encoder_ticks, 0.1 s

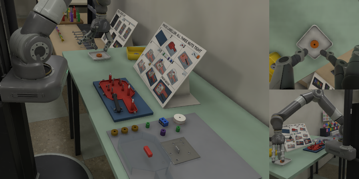R joints -41 35 31 98 -38 62 -92, 299 511 920, 0 0 -100, -91 41 0, 39, tips 0 -32 176, 30 125 157, 0 30 178, -30 124 157. Torso joints 719. Base. Camera 338 -867 1450, 12 85 -51, 99 -9 9
1577,2445,2402,3162,1612,2758,1006,39,0,-32,176,30,125,157,0,30,178,-30,124,157,719,0,0,2048

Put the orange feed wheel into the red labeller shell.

1580,2439,2404,3173,1614,2752,1009,39,0,-32,176,30,124,157,0,30,178,-30,124,157,719,0,0,2048
